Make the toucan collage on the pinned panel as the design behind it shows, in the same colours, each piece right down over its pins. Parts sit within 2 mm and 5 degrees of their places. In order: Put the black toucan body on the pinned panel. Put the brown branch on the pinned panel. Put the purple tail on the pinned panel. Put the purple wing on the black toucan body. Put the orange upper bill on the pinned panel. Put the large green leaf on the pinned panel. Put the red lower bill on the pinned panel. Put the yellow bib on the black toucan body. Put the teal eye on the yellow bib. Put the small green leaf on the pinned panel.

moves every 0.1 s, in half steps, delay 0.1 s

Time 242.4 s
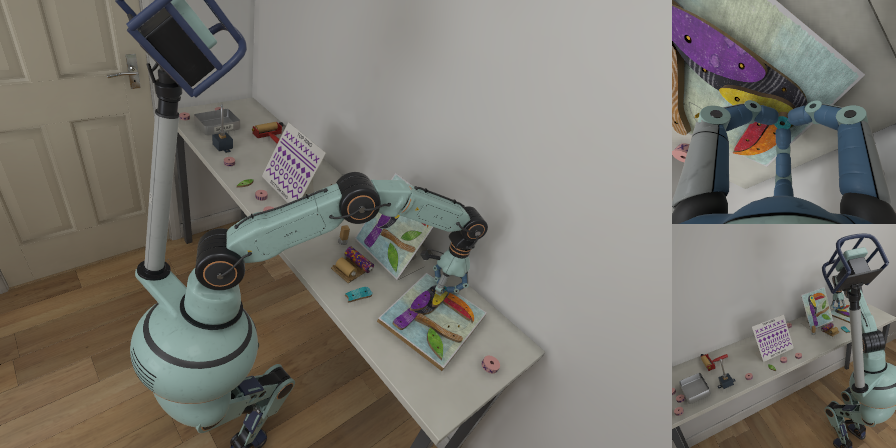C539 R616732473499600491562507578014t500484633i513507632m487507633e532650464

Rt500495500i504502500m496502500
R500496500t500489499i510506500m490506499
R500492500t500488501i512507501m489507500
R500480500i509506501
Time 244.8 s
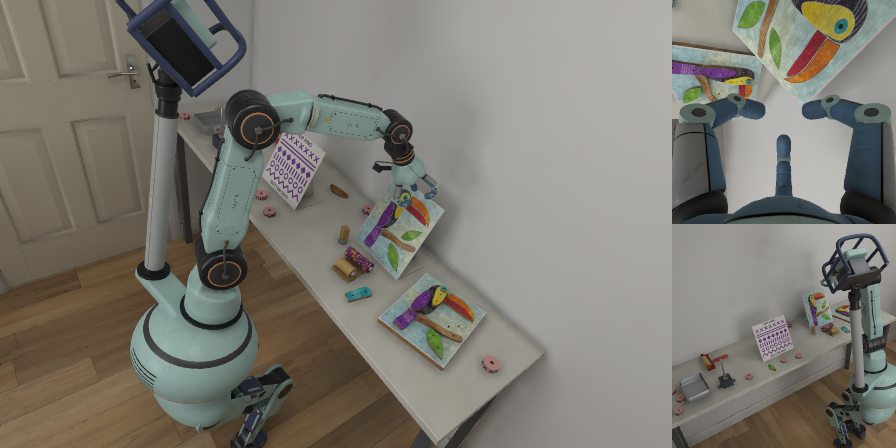C539 R578665499549586514570451552045t500469632i526515633m474515633e466604457

R401498570525520517500
R400500569525522517500
R401500570524524519500
R401500570523524520500
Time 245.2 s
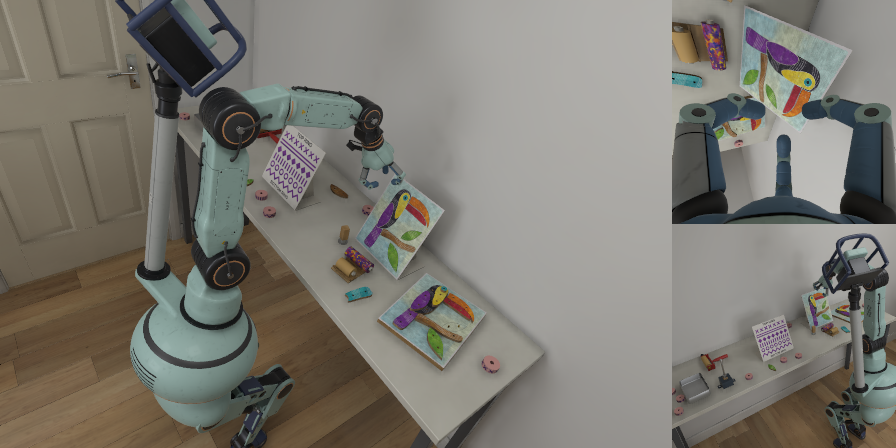C539 R556665514544587522582451531045t500469632i526515633m474515633e456602451

R403500571525524521500
R401502570524524523500
R402502568524524523500
R404502569523524525500
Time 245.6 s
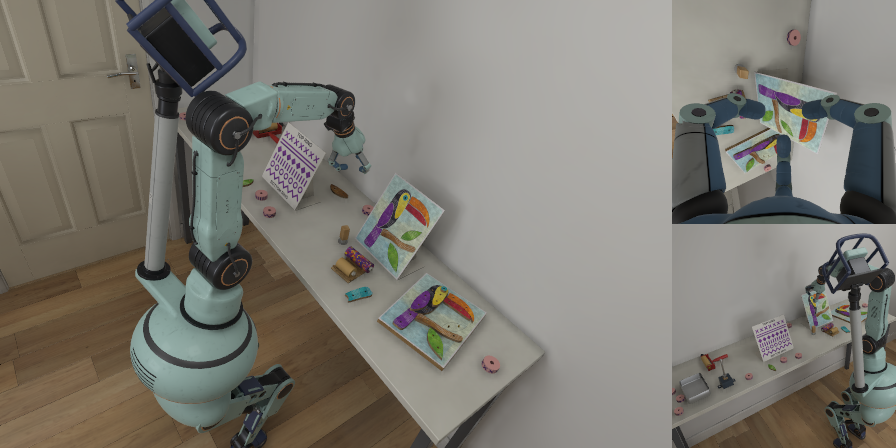C539 R533665529536588530592460507045t500469632i526515633m474515633e454602444

R404502569520524526500
R402504572519524527500
R401506574519526527500
R403508571516524528500
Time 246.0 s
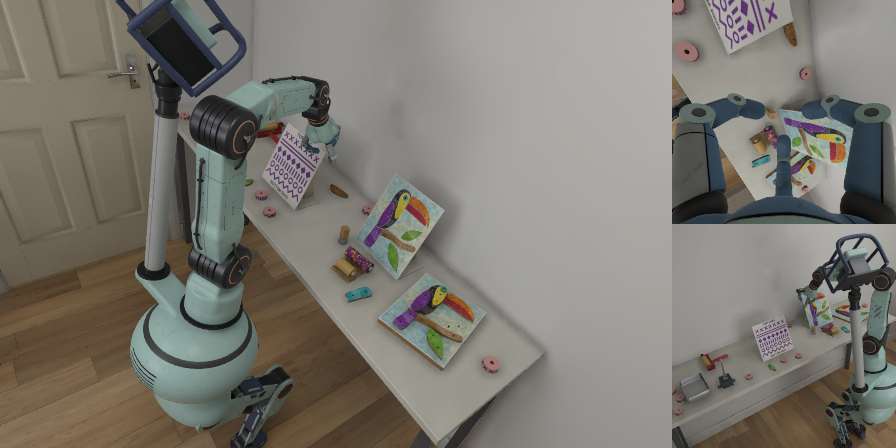C539 R512665543526588538596478484045t500469632i526515633m474515633e458602441

R403514571516524528500
R403520571513524529500
R404526569512524528500
R407536568512524528500
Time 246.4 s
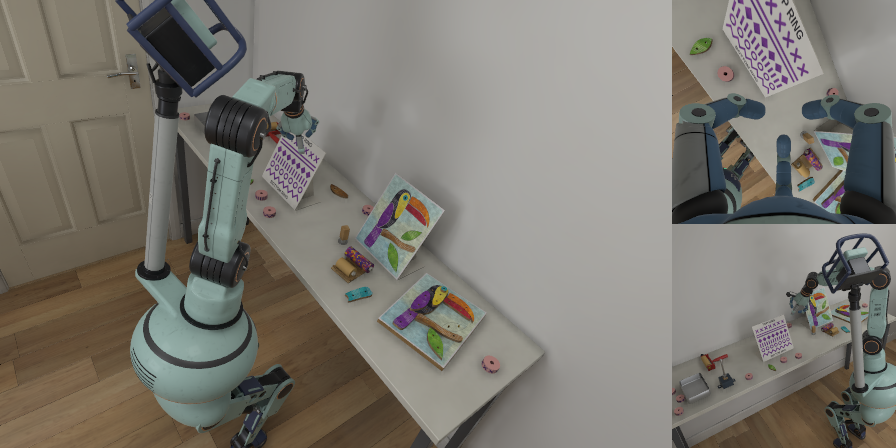C539 R490668558517588544593500464045t500469632i526515633m474515633e463602446

R409548565510522527500
R412560562507522527500
R419572559505522526500
R427584553506522525500
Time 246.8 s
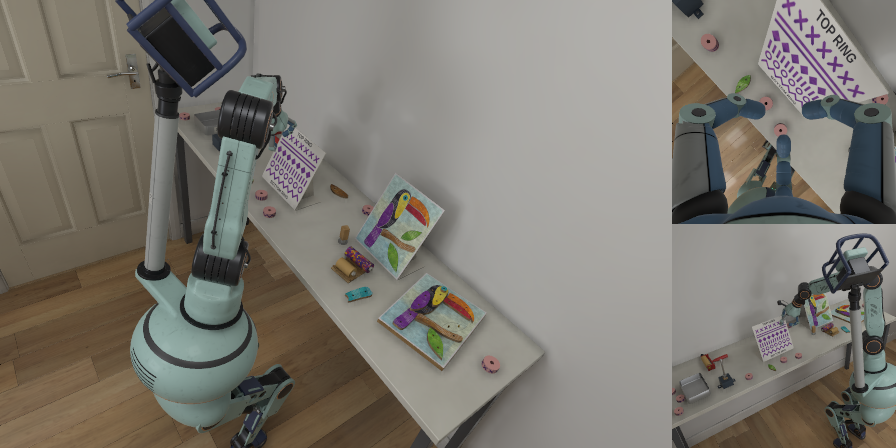C539 R472675570509587548585518451045t500469632i526515633m474515633e465603457

R435596548506522522500
R443604541505520519500
R454608535502518517500
R458614531495518516500
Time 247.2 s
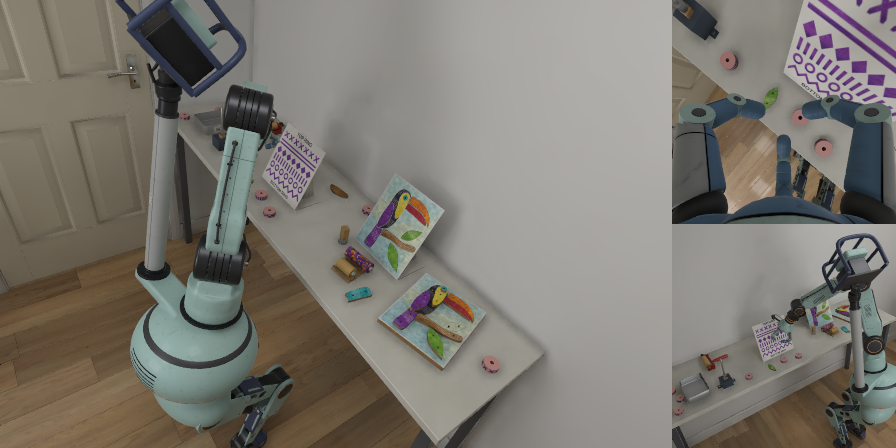C539 R455696582502586551570536438045t500469632i526515633m474515633e464607471

R465612528483516513500
R473606526460514509500
R480590523444512504500
R483574518441508502500
